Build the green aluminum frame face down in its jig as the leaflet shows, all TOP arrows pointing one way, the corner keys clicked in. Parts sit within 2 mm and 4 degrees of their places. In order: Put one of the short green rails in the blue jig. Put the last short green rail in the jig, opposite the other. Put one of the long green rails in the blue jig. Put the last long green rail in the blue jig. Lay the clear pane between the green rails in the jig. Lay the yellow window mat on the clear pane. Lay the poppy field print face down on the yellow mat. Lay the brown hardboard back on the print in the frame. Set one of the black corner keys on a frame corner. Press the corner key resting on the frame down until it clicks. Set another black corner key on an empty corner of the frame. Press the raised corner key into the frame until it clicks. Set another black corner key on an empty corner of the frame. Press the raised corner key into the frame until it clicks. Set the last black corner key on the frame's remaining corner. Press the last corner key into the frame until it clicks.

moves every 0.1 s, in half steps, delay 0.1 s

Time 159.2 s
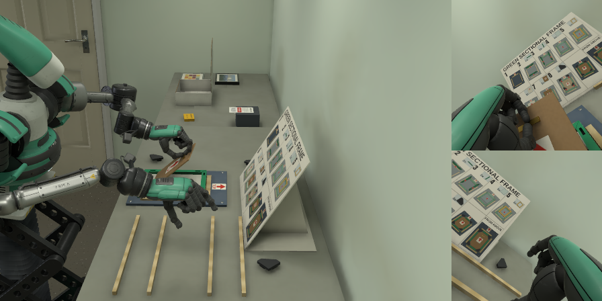C524 R485650489547588504588453509054t515500625i515594626m506544575r490541566l478539559e366624444 L472659592557582500418557498000t517465607i520448608m506456569r490459561l478460555e406640676

L492514506502492516500
L496514502500500514500
L500510500500500511500
L503508500
L503508500500500503500e500494500
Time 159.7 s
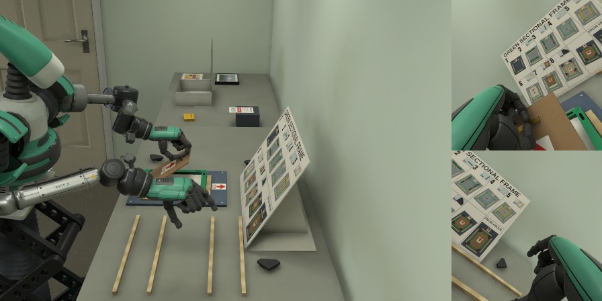C524 R485650489547588504588453509054t515500625i515594626m506544575r490541566l478539559e366624444 L470663595547588505412547491000t517465607i520448608m506456569r490459561l478460555e408641674

L508514500500502508500
L514522500500504514500
L518532501499506521500
L521538501499506527500
L520544500499506530500t500495498i500505497
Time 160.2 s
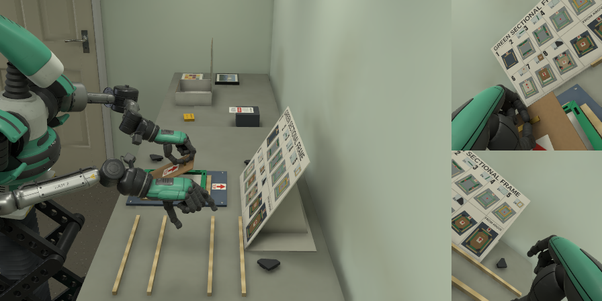C524 R485650489547588504588453508054t515500625i515594626m506544575r490541566l478539559e366624444 L473668595537593504407537493000t517464607i520447608m506456569r490459561l478460555e408641674

L517548500498506531500
L513544501498506528500
L510538501498506523500
L507528501498504517500
L504520501499502513500
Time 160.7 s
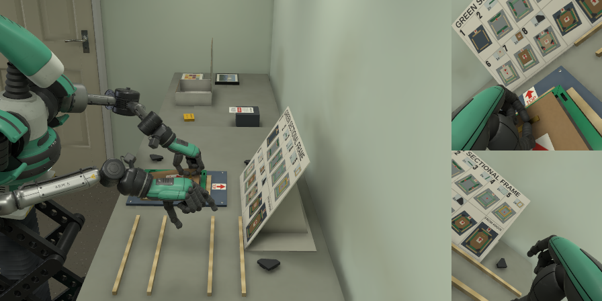C524 R485650489547588504588453509054t515500625i515594626m506544575r490541566l478539559e366624444 L477680594512599501401512498000t517464607i519447609m506456569r490459561l478460555e410643672

L501514501500502508500
L501510501499500504500
L501504501499500501500e501494501
L503500503
hold
